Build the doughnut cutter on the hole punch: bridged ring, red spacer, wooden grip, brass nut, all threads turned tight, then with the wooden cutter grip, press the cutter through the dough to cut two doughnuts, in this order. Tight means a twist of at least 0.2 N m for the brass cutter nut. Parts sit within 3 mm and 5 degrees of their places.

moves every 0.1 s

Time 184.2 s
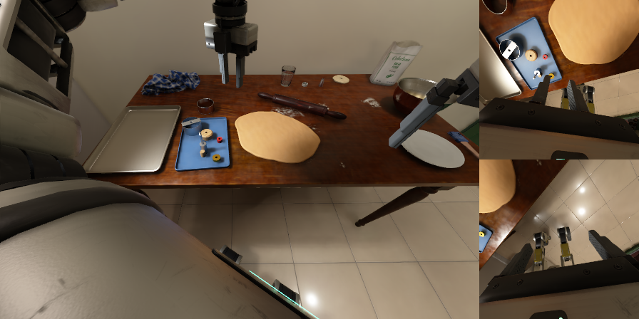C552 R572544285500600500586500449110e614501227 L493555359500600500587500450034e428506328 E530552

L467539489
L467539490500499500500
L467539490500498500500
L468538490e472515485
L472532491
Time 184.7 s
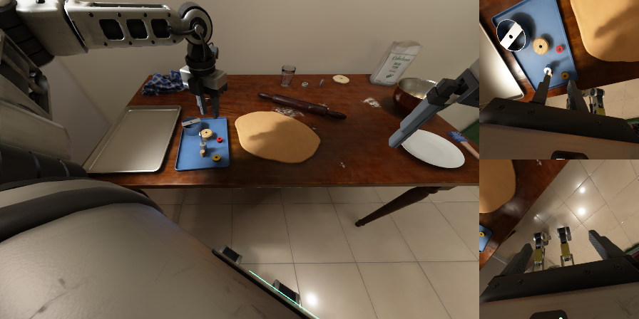C552 R572544285500600500586500449110e614501227 L475577353500600500588500453034e411516321 E530552

L477526493500499500500
L484519495
L490511497
L496504499
L499502500
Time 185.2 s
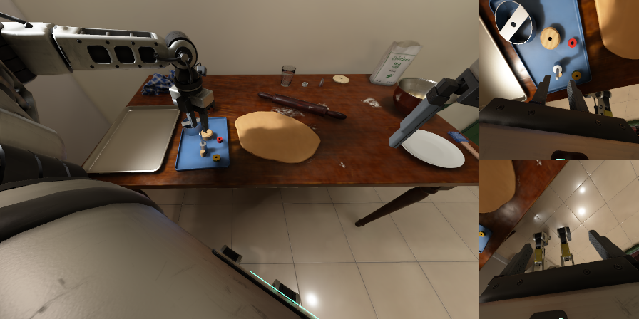C552 R572544285500600500586500449110e614501227 L467585351500600500589500454034e404520317 E530552

hold
L500500500
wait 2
L499502500
L498506500
L497512500
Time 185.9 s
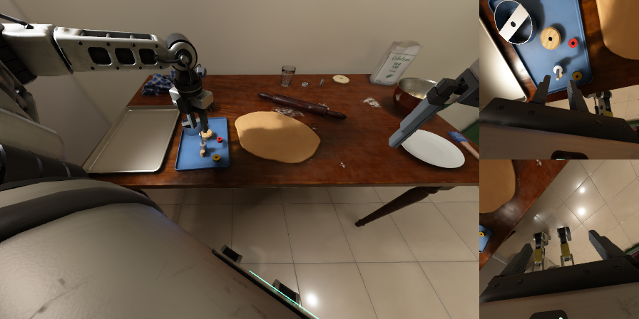C552 R572544285500600500586500449110e614501227 L467587351500600501589500454034e404521317 E530552

L497517500
L499520500
L499521500
L500518500
L500514500
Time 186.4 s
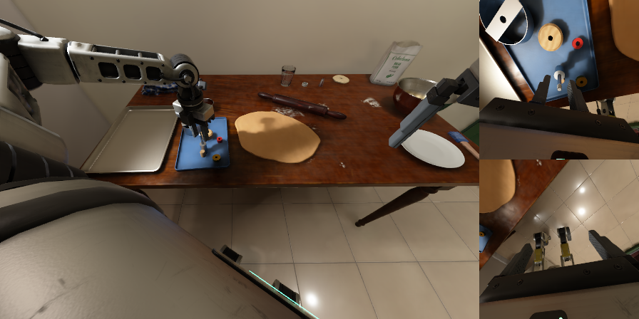C552 R572544285500600500586500449110e614501227 L466597351500600500589500454034e405523318 E530552

L500509499
L500505500
hold
hold
hold
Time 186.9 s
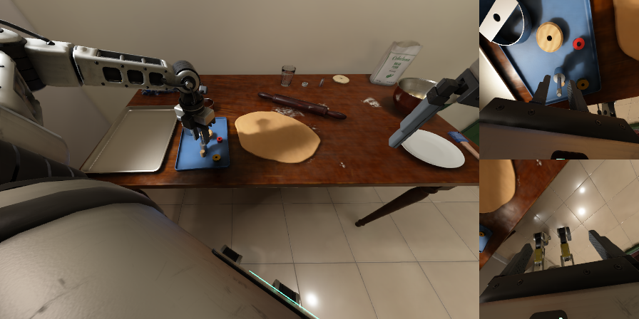C552 R572544285500600500586500449110e614501227 L466600351500600500589500454034e405523318 E530552

L500500500499500500466
hold
hold
hold
L500498500
L500495500
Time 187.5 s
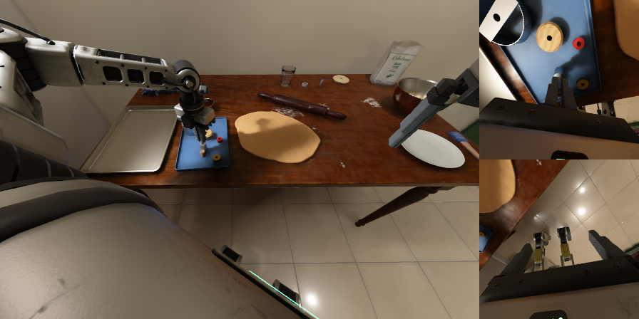C552 R572544285500600500586500449110e614501227 L466599351500600500589500454007e405523318 E530552

L500490500
L500484500
L502478499
L505476497
L511479495
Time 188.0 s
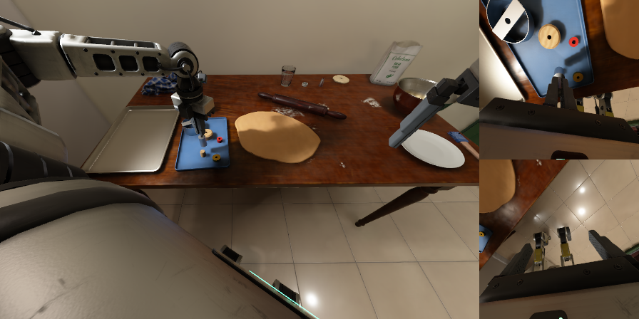C552 R572544285500600500586500449110e614501227 L468589350500600500589500454007e404522317 E530552

L520485492e511489508
L529493487500501500500
L537500483
L543506480500501500500
L546508479
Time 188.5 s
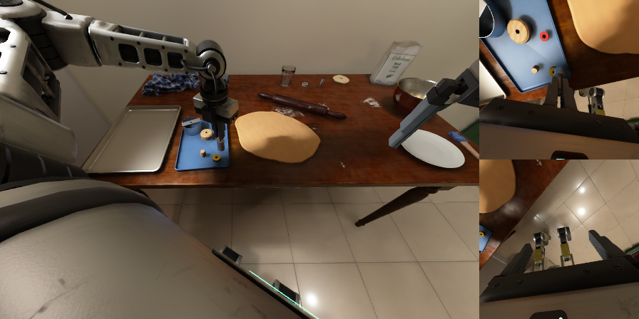C552 R572544285500600500586500449110e614501227 L486588341499600500588501453007e416517325 E530552

L545508480500502499500
L542509481e538495515
L536511484500501499500
L528514487
L519515491
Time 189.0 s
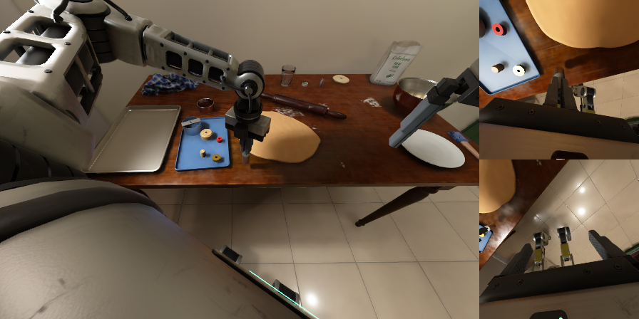C552 R572544285500600500586500449110e614501227 L506594332500600500587500451007e436517333 E530552

L510515496
L504512499
L501508500
L499504500
hold
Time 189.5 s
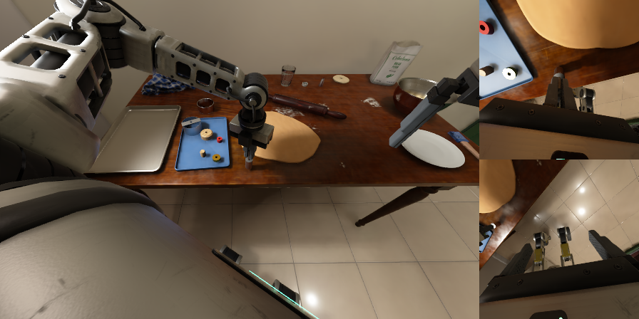C552 R572544285500600500586500449110e614501227 L508599332500600500587500451007e440519334 E530552

L500500500
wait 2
L500501500
L500503500
L500505500
L500505500
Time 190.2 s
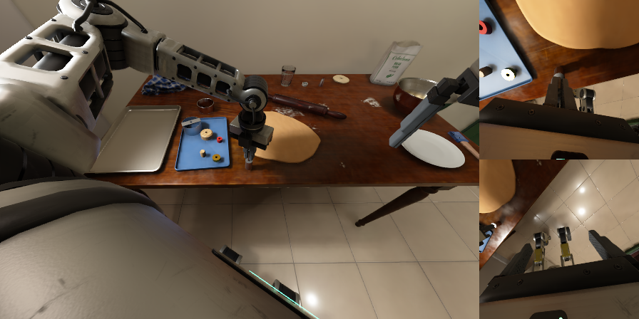C552 R572544285500600500586500449110e614501227 L508600332500600500587500451007e440520334 E530552

L500505500
L500506500
L500500500
hold
hold
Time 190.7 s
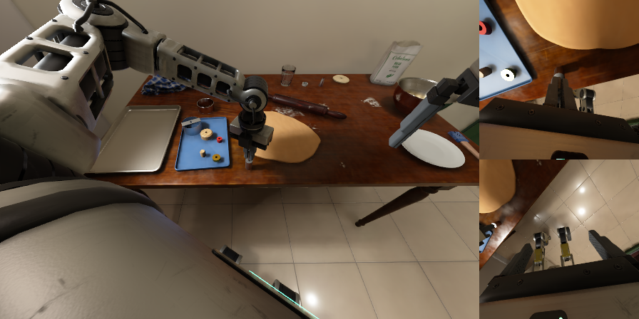C552 R572544285500600500586500449110e614501227 L508600332500600500587500451007e440520334 E530552

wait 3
L499500500500500500517
hold
L500500500
hold
L500499500
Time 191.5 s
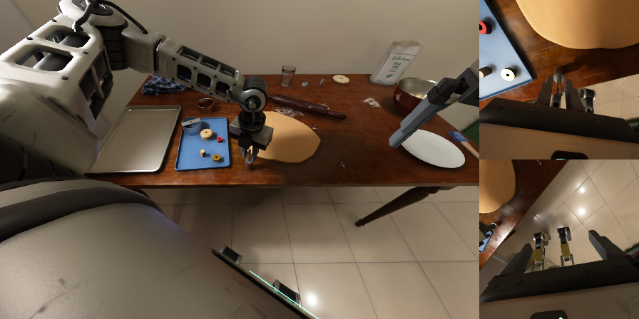C552 R572544285500600500586500449110e614501227 L507600332500600500587500451024e440520334 E530552

L500494500
L500487500
L500478500
L498470501
L494466505500499500500
